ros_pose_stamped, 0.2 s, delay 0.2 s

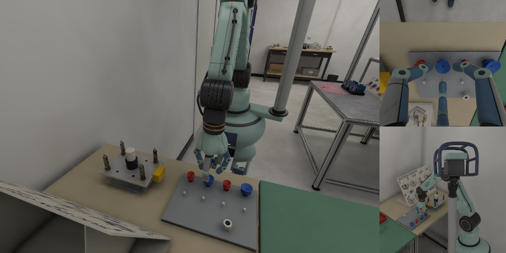R 433 107 71, 1 0 -100, 26 96 0, 46, tips 0 -31 147, 27 16 147, -27 15 147. Base. Camera 839 289 469, -74 -47 -48, -55 84 2
pose: {position: {x: 0.4331, y: 0.1073, z: 0.0706}, orientation: {x: 0.133, y: 0.991, z: -0.001, w: 0.004}}
gripper: {position: 0.0459}
thumb: {thumb_x: 0.0000, thumb_y: -0.0310, thumb_z: 0.1467}
index: {index_x: 0.0267, index_y: 0.0156, index_z: 0.1465}
middle: {middle_x: -0.0267, middle_y: 0.0155, middle_z: 0.1466}
base: {forward: 0.0000, left: 0.0000, turn_left: 0.000}

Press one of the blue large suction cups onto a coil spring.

pose: {position: {x: 0.4330, y: 0.1074, z: 0.0676}, orientation: {x: 0.133, y: 0.991, z: 0.001, w: 0.004}}
gripper: {position: 0.0457}
thumb: {thumb_x: 0.0000, thumb_y: -0.0307, thumb_z: 0.1467}
index: {index_x: 0.0269, index_y: 0.0155, index_z: 0.1468}
middle: {middle_x: -0.0265, middle_y: 0.0159, middle_z: 0.1470}
base: {forward: -0.0001, left: 0.0002, turn_left: 0.000}
